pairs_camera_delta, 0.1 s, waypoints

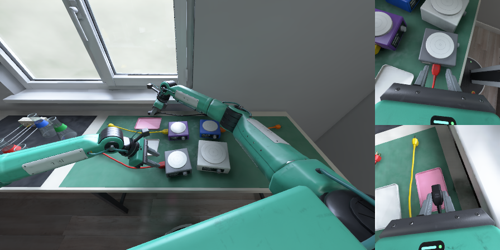R -216 -82 790, -57 55 61, 10 -69 71, 27. L -138 155 559, 57 50 65, 19 69 -70, 44. Base. Camera 581, 0 -72 -70

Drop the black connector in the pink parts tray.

R: position x=-7 y=+42 z=+42 rotation rx=+0.4 ry=+0.1 rz=+0.0 grip=-27 | L: position x=+0 y=+0 z=+0 rotation rx=+0.0 ry=+0.0 rz=+0.0 | base forward=+0 left=+0 turn_left=+0.1
